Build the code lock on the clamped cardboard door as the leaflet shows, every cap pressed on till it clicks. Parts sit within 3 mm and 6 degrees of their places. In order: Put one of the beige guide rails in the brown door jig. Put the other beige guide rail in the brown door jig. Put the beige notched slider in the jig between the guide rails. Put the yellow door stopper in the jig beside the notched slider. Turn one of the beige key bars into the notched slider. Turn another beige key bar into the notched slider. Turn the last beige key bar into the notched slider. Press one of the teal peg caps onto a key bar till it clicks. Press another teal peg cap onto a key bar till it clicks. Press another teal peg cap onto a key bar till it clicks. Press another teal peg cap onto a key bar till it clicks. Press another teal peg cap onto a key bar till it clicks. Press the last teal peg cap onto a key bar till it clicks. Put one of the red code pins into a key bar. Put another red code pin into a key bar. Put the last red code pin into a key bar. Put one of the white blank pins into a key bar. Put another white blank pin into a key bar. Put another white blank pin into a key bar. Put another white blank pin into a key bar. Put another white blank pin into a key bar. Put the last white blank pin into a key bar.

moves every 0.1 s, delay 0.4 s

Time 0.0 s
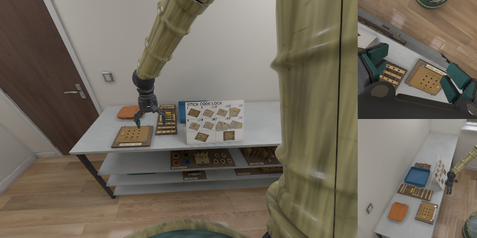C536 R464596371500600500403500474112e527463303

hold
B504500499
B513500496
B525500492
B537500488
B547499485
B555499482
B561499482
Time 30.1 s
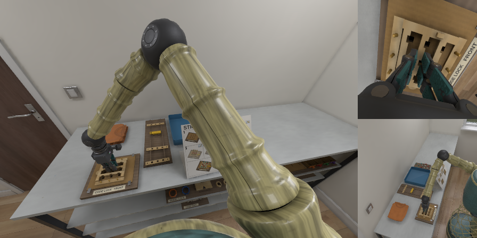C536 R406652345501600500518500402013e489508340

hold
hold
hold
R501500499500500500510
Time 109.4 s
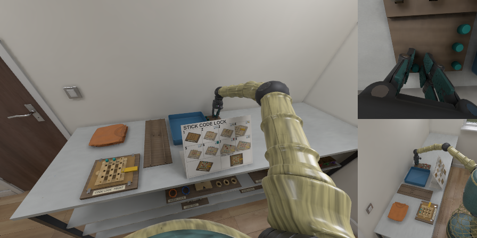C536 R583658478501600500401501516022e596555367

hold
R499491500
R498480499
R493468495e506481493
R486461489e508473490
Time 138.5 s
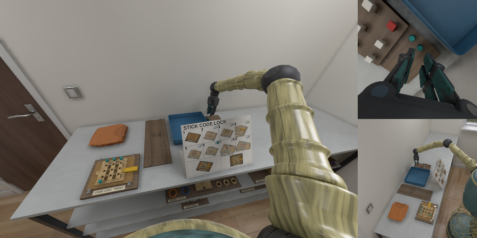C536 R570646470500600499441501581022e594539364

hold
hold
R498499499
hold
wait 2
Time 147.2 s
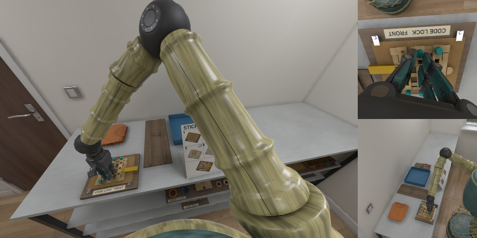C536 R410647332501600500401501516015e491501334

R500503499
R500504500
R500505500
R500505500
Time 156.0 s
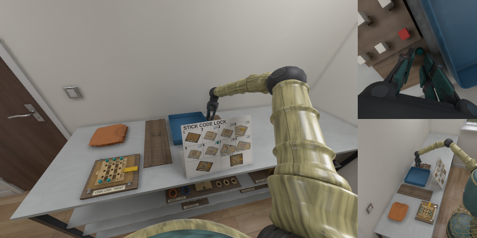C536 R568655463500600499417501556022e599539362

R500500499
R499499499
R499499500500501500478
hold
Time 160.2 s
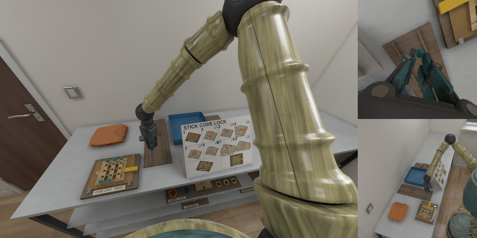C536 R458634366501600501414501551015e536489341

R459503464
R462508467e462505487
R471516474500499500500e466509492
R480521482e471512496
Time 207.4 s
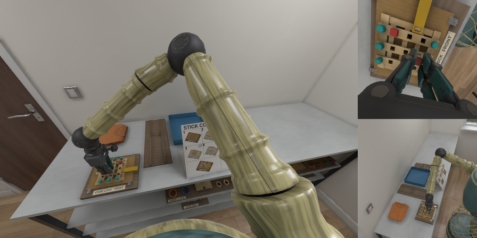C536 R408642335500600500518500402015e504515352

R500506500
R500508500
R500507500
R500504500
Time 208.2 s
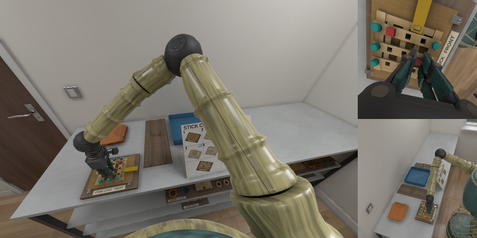C536 R407646334500600502519502402015e502516351

R500506500
R500504500
hold
hold
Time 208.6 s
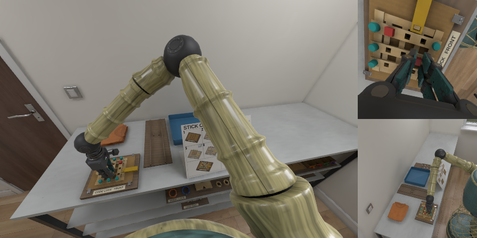C536 R407648334499600502519502402015e501516352

R500501500500500500510
R500501500500500500503
R500501500
hold
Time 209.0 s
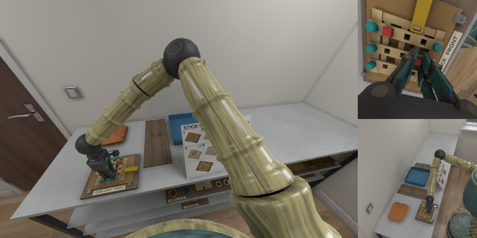C536 R407650334499600502519502402015e500518352

hold
hold
hold
R500491500
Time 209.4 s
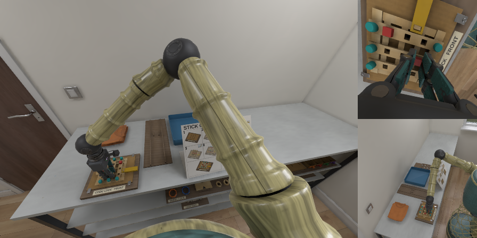C536 R407650334500600502519502402018e500518352

R501482501500500500505
R507473505
R515471511e528487503
R526474522e539489508
R537481529e545491510
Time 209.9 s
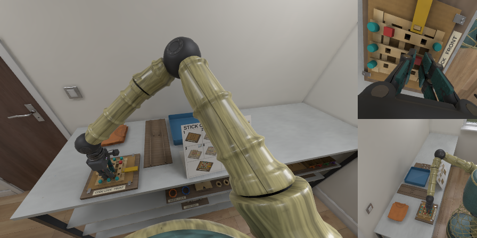C536 R408647334500600502519502402018e501517352

R542487533e548493511
R543492534e547497510
R543497534e545500509
R543499534e545502508
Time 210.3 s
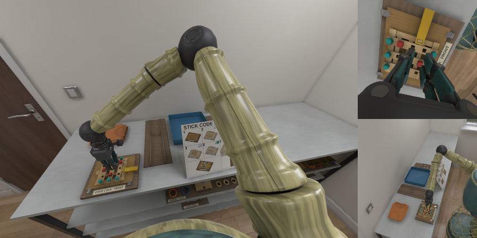C536 R416636341499600502519502402023e512511353

R544500534e545503507
R545500534500500499500e545504505
R545500532e545504503
R546500531e544504501
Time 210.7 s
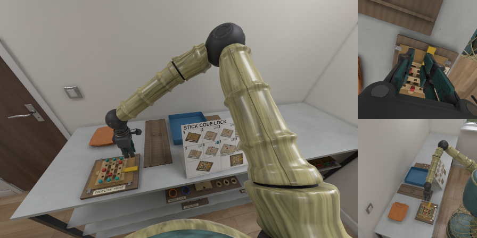C536 R435633355499600501519502402023e533510357

R546499531e544504499
R547499530e544506498
R547500529e543506496
R547500528e542506494
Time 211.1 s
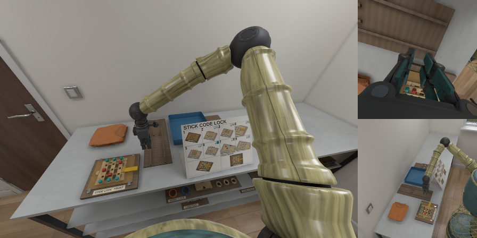C536 R454633370499600501519501402023e553511360

R548499527e542507493
R549500527e542508492
R549500526500501499500e541509491
R549500525e539509490
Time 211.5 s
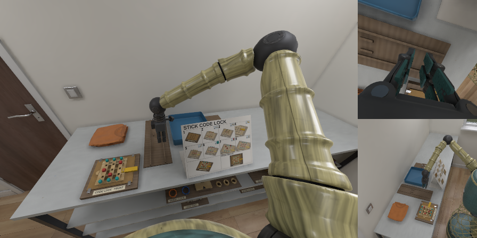C536 R475633383499600501519501402023e573514359

R549499524e538509488
R550500522e537509487
R551500522e537510486
R551499522e536511485
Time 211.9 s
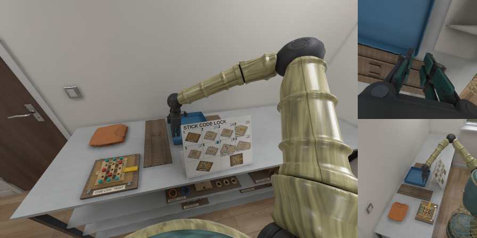C536 R496633394500600501518501402023e592518355

R551500521e533511485
R551500520e532511484
R551499519e531513484
R552500517e530513483
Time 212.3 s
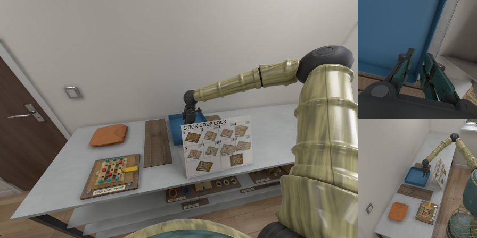C536 R518633404500600501518501402023e609522349

R553499517500500499500e528512483
R552499517e525512484
R553499516e524513484
R553500515e523513484
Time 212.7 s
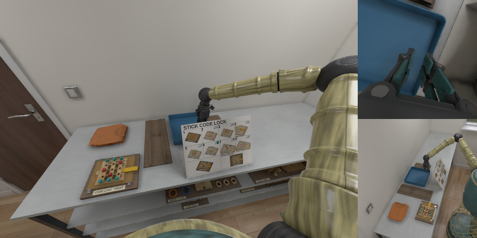C536 R541633413500600500518501402023e624528342

R553500514e521513485
R552501514e519514486
R550504514e516514488
R547509513500500499500e513513491
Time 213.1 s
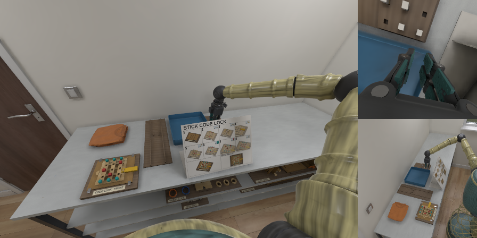C536 R564633420500600500518500402023e636534335

R538514510e509512495
R527518507
R515519504
R506517502
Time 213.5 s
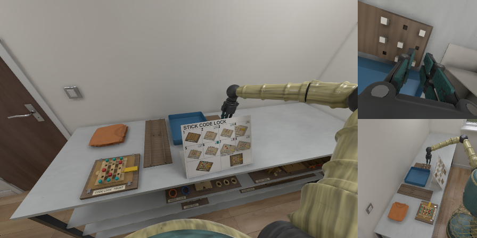C536 R587635426500600500518500402023e645540328

R501512500
R499507499
hold
R499500499
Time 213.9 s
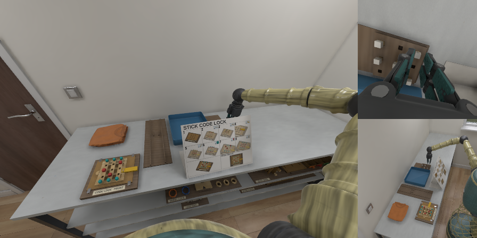C536 R597643429500600500518500402023e648545327

hold
hold
hold
hold
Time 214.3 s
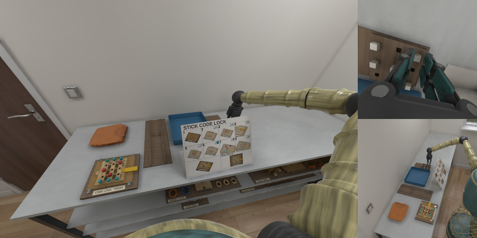C536 R597646428501600500518500402023e647545328

R498499499
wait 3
R499502499
R499505499
R499507500
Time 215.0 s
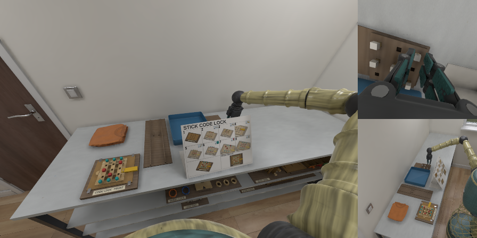C536 R597646428501600500518500402023e647545328

R500508500
R500508499
R499507499
R499504500
hold
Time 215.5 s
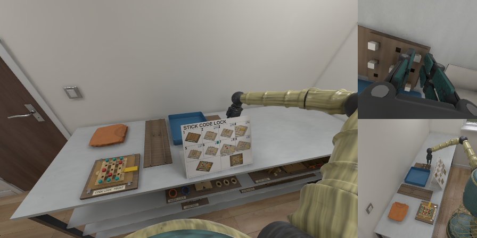C536 R597648428501600500518500402023e647546328

hold
R499499499500500500478
hold
hold
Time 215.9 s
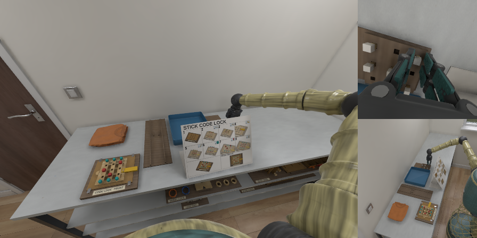C536 R597651428501600500518500402023e646546329

hold
hold
hold
R500491499e502501498
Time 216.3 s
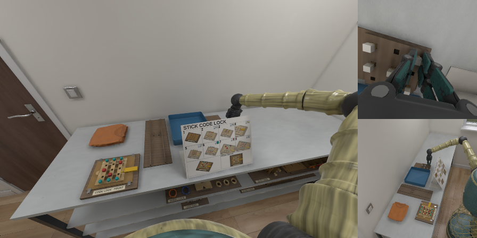C536 R597651428500600500518500402015e646546329

R498481499e503497495
R492469497e502492494
R484462495e500488495
R472462492
R461467488
R454475485
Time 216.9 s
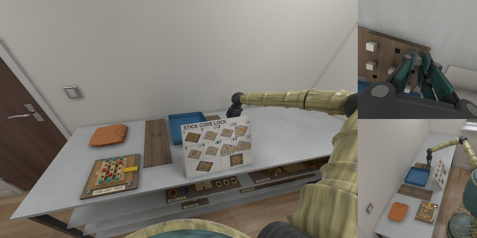C536 R597647428500600500518500402015e647546328

R450482484e486484508
R448488484e484488512
R448492484
R447495483
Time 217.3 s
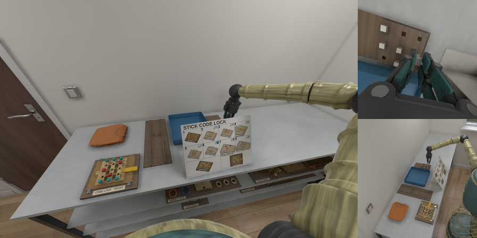C536 R586632425501600500518500402015e646539327

R446497483
R446498483e474487517
R447499483e474490517
R448500483e472489517
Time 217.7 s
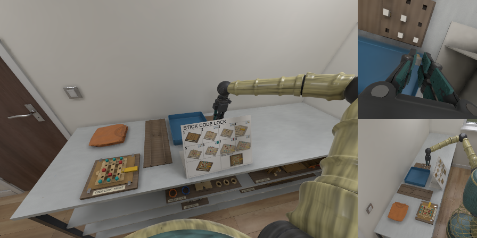C536 R564626418501600500518500402015e638532331

R447500482e469487517
R447500481e467487516
R446499481e466488516
R448499481e465489516
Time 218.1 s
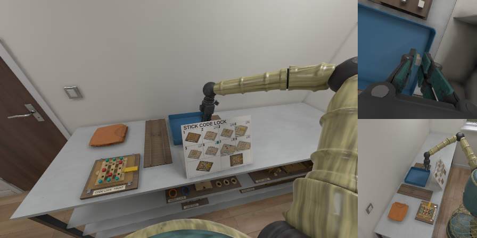C536 R542625411501600500518500402015e627525339

R448500481e463489515
R448500480e461490514
R447500480e460491513
R448500480e459491512
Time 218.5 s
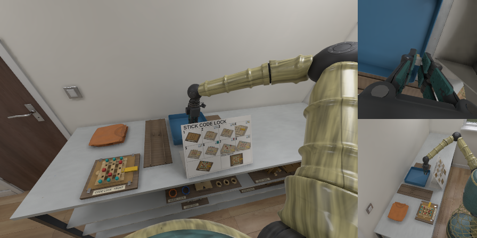C536 R519625403501600500518500402015e612519346

R449500479e459492511
R449499479e458492509
R449499479e457494508
R448500478e456495507
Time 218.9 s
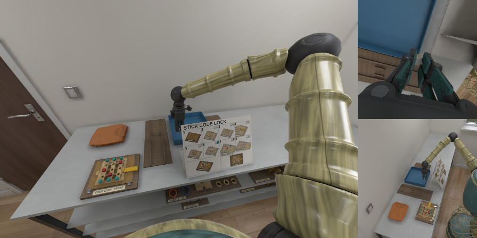C536 R496625395501600500518500402015e595514352

R449500478e456496506
R450500478e456496504
R450499478e455497502
R450500477e455499501
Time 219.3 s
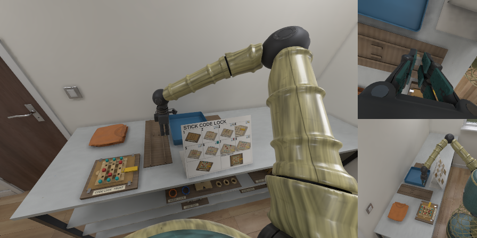C536 R474625386501600500518500402015e575511357

R449500476500499501500e454500499
R450500477e455500498
R450499477e455501496
R450500477e454503495
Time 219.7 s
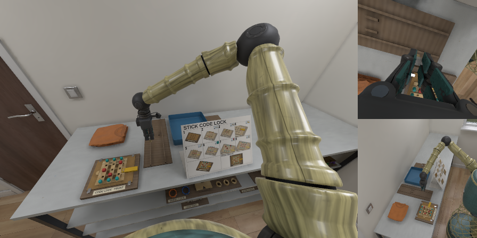C536 R452625376501600500518500402015e555509358

R450501476e454505494
R450503476e455506493
R451506476e455508492
R454511478e456511492
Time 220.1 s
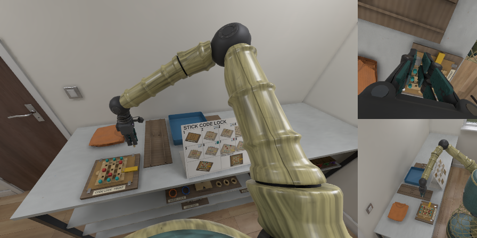C536 R431625367501600500519500402015e535509358

R459516480e459514492
R469522485e467516495
R480525491
R491523496
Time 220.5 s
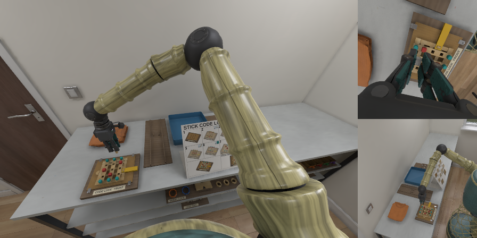C536 R409627356501600500519500402015e514512354

R498518499
R501512500
R501508500
hold
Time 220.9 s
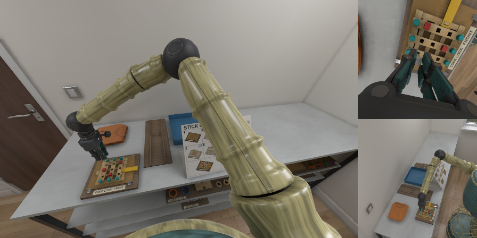C536 R395636350501600500519500402015e499519352

R500501500
hold
hold
hold
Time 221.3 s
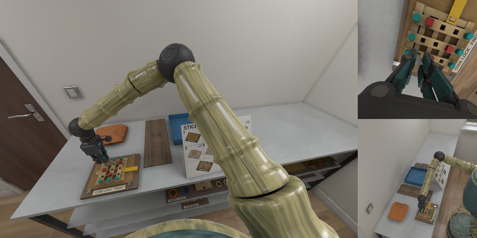C536 R394641349500600501519500402015e497521352

hold
R501500500
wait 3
R500501499499501500500
R500502499498501500500
R500502499
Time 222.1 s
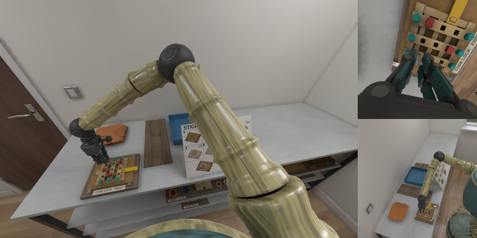C536 R394642350500600501519500402015e497522352

R500502500
R500503500
R500504500
R500506500
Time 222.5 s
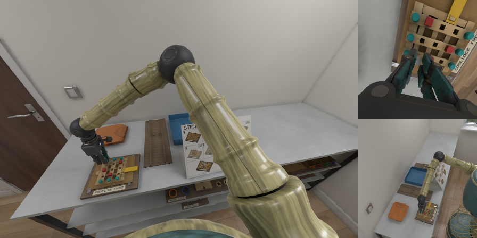C536 R394642349500600499518499402015e497522353

R500508500e499506503
R499507500
R500505500
R500503500
